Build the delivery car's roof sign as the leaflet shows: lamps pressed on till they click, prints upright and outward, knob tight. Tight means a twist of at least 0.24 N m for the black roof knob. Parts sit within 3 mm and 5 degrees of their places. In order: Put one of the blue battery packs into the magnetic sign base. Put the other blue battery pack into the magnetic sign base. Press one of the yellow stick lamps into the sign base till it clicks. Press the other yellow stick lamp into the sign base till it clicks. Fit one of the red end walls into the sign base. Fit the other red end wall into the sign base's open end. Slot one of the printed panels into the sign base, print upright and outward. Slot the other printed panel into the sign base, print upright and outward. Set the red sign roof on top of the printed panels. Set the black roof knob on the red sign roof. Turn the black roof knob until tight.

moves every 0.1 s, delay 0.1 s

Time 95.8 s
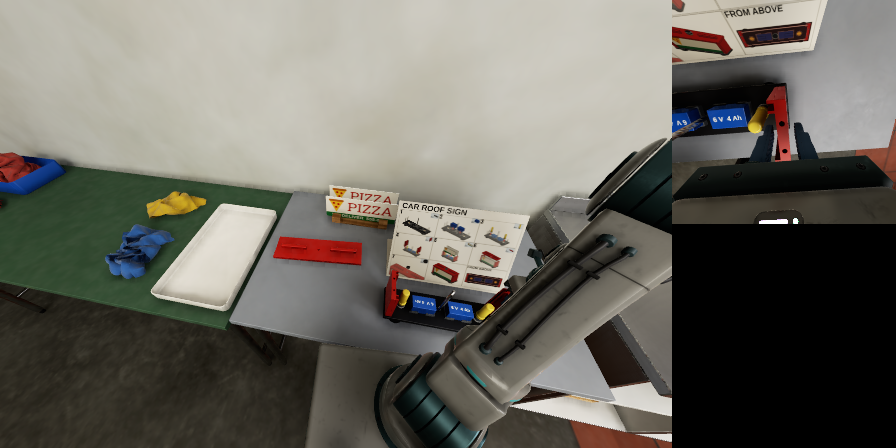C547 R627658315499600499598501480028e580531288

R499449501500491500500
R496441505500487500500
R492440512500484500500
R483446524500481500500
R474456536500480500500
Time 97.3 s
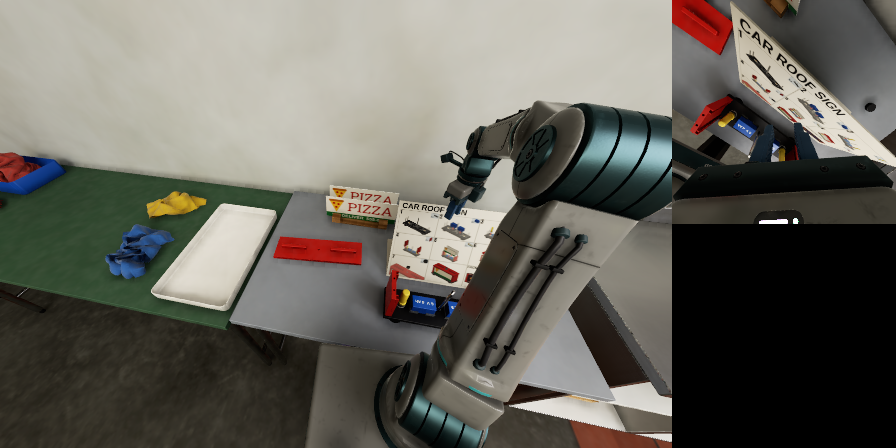C547 R587619373501600499582500558028e559526295

R462500553501485501500
R462501553501485500500
R463504554501485500500
R462509553500485500500
R464518551500484500500
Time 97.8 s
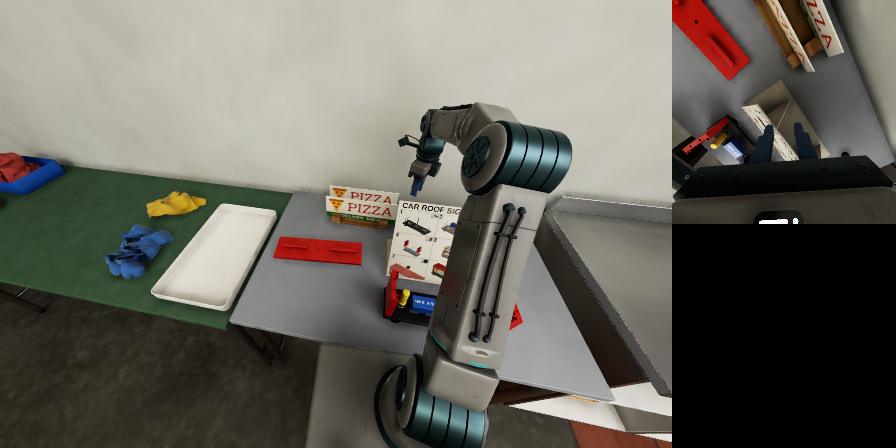C547 R566620403501600500562499578028e558538315

R467528548501484500500
R470538543501484500500
R474546537501484500500
R479551531501484500500
R483551525501486500500
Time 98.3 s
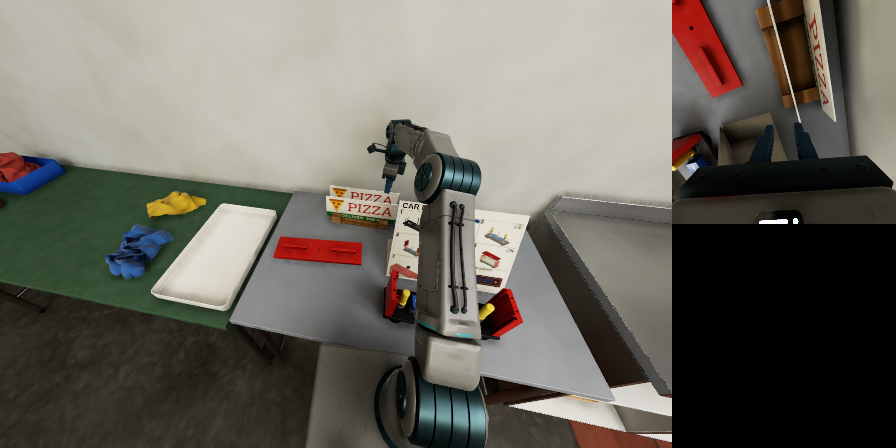C547 R550639426501600500536500593028e552562337

R488541518501490500500
R493528512501493500500
R497513505
R500504501501499500500
hold
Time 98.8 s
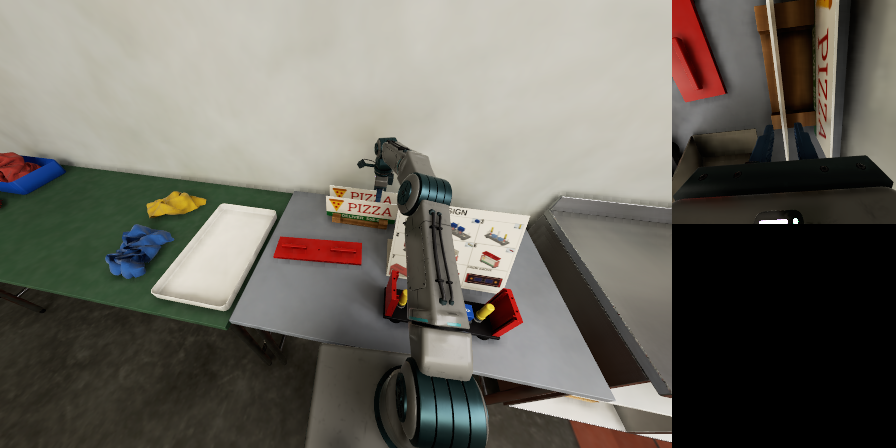C547 R545654433501600500522499598028e548579346

hold
hold
hold
R491500502
R481501503
R469502505500499500500
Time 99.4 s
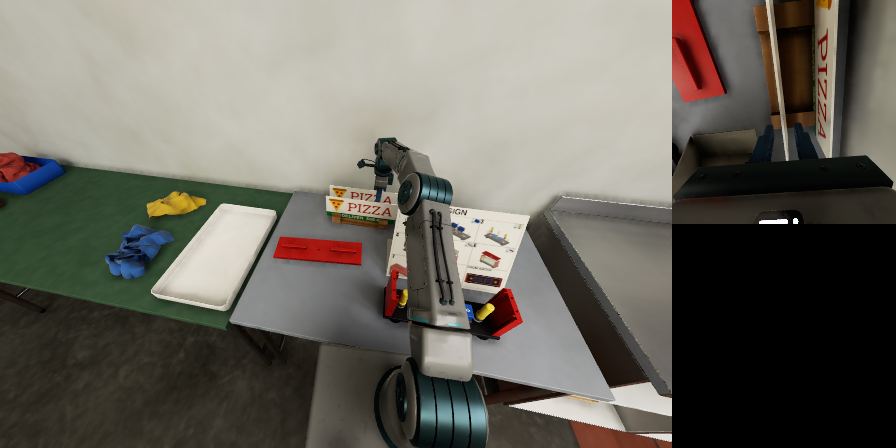C547 R543654434501600501522499598028e546580347

R463502506500498501500
R465505506
R472509505
R484516503
R494522502
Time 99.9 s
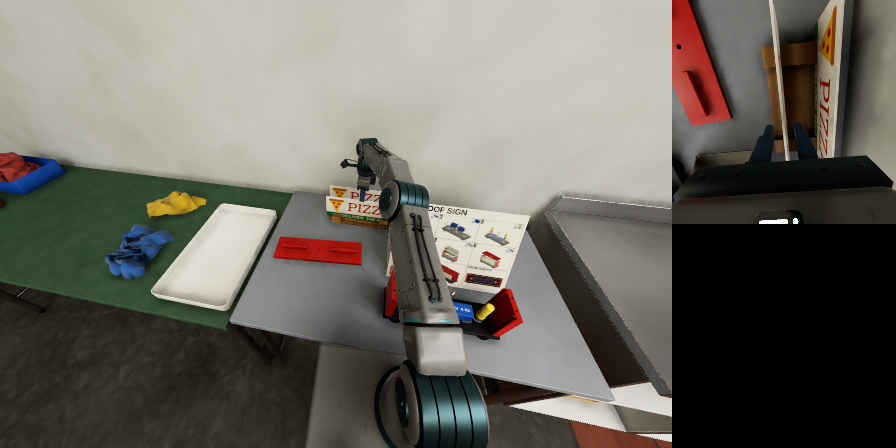C547 R526658436500600501520499598028e537588349

R500520501
R500514500
R500506500
hold
hold
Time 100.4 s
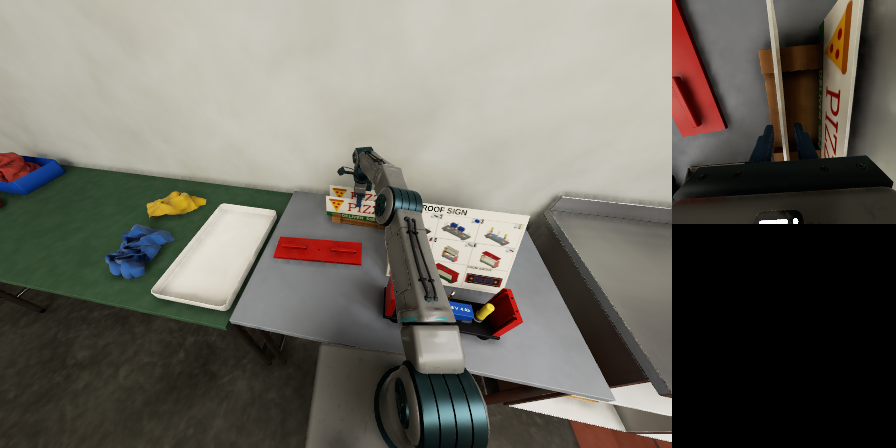C547 R526665437500600501520499598028e537591350

R500500499500500500471
hold
R500499500
hold
R500499500
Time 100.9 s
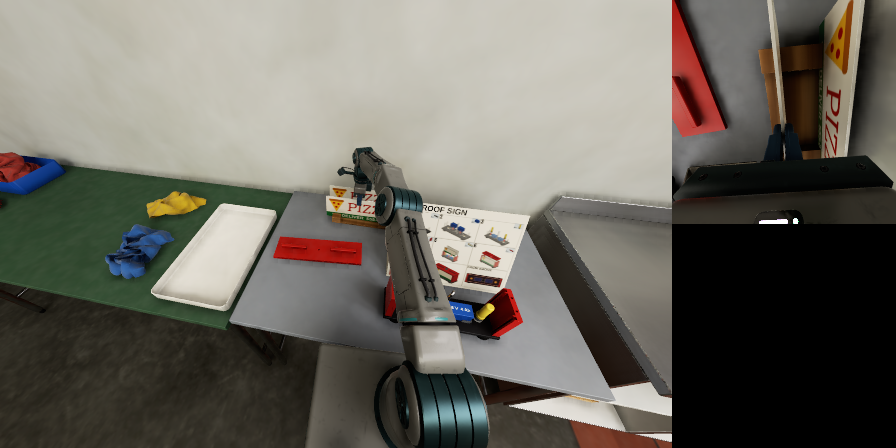C547 R526665437500600501520499598003e537591350

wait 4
R500498500
hold
hold
hold
R500489499
R500478498
